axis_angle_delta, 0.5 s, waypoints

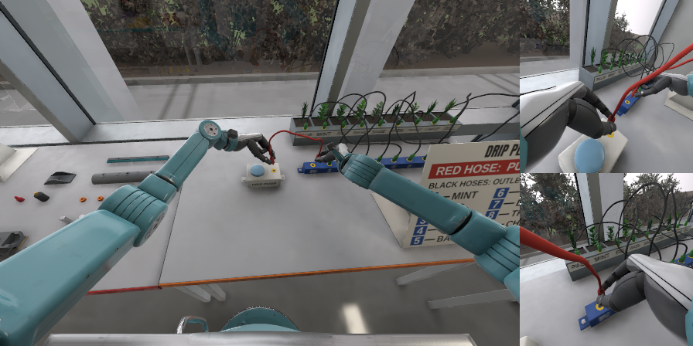R 618 -213 84, 48 52 -71, 74 -68 0, 2, tips 12 35 124, 16 58 125, 6 44 66. L 594 -37 100, -39 -70 -60, -89 45 5, 2, tips 12 -35 124, 16 -59 126, 6 -45 66. Base. Head 0 50. Camera 147 0 554, 64 0 -77, 0 -100 0

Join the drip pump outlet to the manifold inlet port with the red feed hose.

right position: 0.1 -0.1 0.1; rotation: 0.09 1.00 0.00 6.3; gripper: 0.0; thumb: 0.1 0.7 -0.2; index: 0.1 -0.7 -0.2; middle: 0.0 0.0 0.0
left position: 0.1 -0.2 0.1; rotation: 0.94 0.34 0.00 13.0; gripper: 0.0; thumb: 0.1 -0.6 -0.2; index: 0.1 0.7 -0.2; middle: 0.0 0.0 -0.1
base: 0.0 0.0 0.0
